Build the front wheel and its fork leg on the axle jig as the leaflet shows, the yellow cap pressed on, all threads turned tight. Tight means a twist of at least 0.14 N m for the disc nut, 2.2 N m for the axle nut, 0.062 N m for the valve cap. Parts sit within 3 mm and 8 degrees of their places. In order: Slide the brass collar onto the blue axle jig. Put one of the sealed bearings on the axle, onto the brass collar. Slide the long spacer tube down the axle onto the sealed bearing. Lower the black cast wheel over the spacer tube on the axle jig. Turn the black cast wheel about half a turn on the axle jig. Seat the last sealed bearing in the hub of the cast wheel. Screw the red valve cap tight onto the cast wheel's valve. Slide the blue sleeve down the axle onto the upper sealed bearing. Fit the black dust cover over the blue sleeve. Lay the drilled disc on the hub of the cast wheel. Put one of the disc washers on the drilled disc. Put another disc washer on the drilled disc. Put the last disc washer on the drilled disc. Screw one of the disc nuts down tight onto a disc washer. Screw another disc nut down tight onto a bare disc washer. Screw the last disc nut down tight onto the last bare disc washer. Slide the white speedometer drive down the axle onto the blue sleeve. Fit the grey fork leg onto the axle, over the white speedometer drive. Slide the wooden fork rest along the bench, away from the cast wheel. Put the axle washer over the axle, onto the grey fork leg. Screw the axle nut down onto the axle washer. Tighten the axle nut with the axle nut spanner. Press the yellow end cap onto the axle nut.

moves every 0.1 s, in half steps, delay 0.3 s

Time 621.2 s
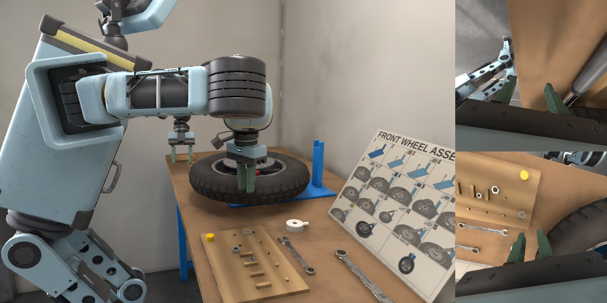C514 R511583462501600500431501573023e504509389 L450598586502591459600500507057e379518627

R501544404497434499500
R501542409500438500500
R500540416500442500500
R500530436499456498500
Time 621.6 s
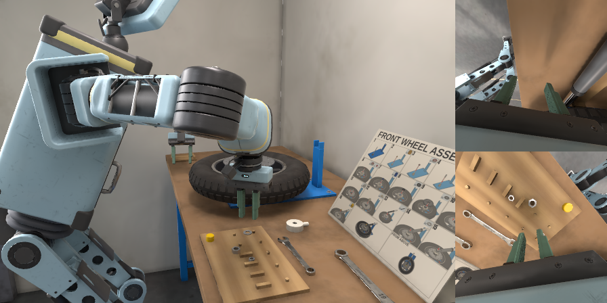C514 R511593441500600500405500531023e493514372 L450598586503591459600500507057e379519627

R502518461497472499500
R501508481497486499500
hold
R500500500500500500500
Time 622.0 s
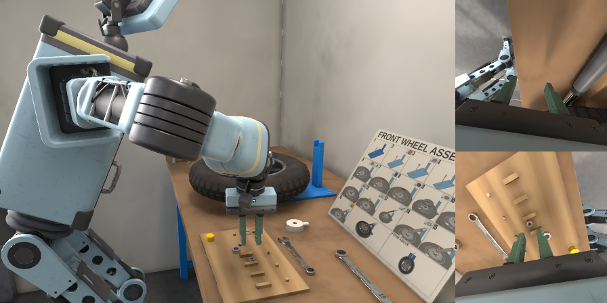C514 R511601425500600500400500494023e482517360 L450598586503591459600500507057e379518627

hold
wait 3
R500508500
R502516499
R501522497e508498507
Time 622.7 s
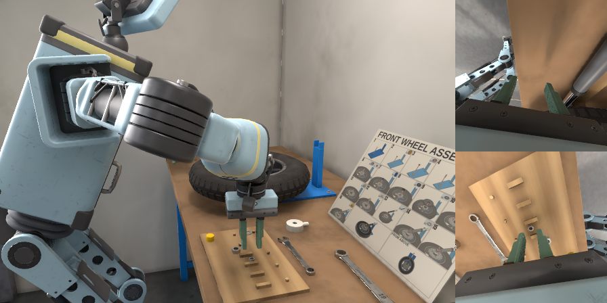C514 R512601423500600500401500490023e480517359 L450598586502591459600500507057e379519627

R499526498501502502500e509500509
R502524499
R500520500500500500500
R499514498
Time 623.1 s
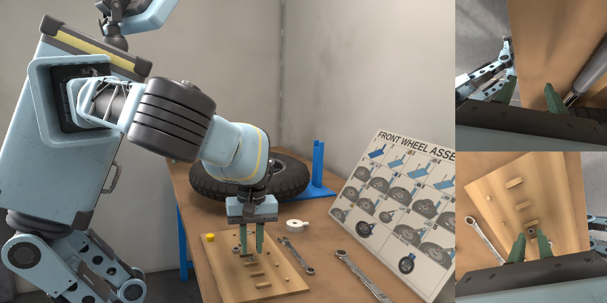C514 R512605423500600500400500490023e481517360 L450598586502591459600500507057e379519627

R500508500
R500504500
hold
R500500500500500500476
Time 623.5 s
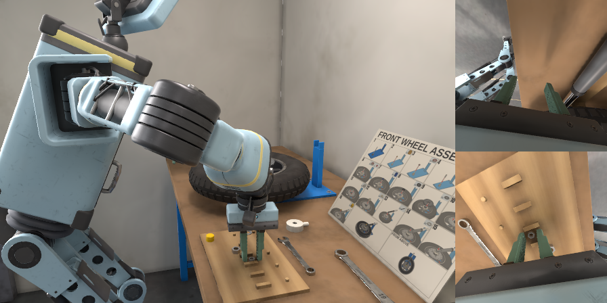C514 R512609423500600500400500491023e483519361 L450598586502591459600500507057e379518627

hold
hold
hold
hold
